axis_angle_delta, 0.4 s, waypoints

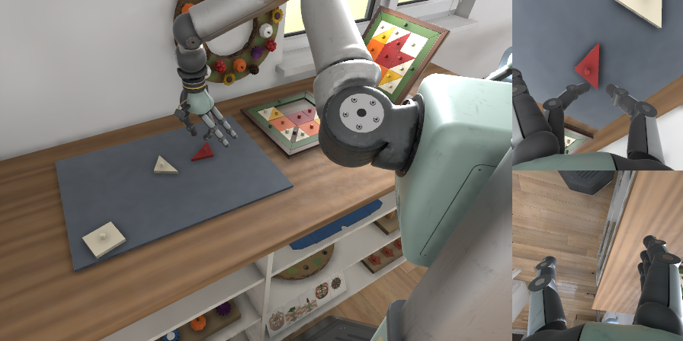R 424 -138 247, -1 -1 -100, 47 88 -1, 126, tips 0 -75 145, 23 74 147, 0 74 147, -23 74 147. L 333 628 73, 1 -1 -100, 21 98 -1, 23, tips 0 21 144, 23 -103 129, 0 -19 146, -23 -103 129. Base. Camera -406 294 646, 73 16 -67, 24 -97 3

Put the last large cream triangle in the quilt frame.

right position: 0.0 0.0 0.0; rotation: -0.79 -0.62 -0.02 0.1; middle: 0.0 0.0 0.0; ring: 0.0 0.0 0.0
left position: -8.3 6.2 -0.5; rotation: 0.00 0.01 1.00 27.6; gripper: 2.3; thumb: 0.0 0.0 0.0; index: 0.0 0.0 0.0; middle: 0.0 0.0 0.0; ring: 0.0 0.1 0.0
base: 0.0 0.0 0.0
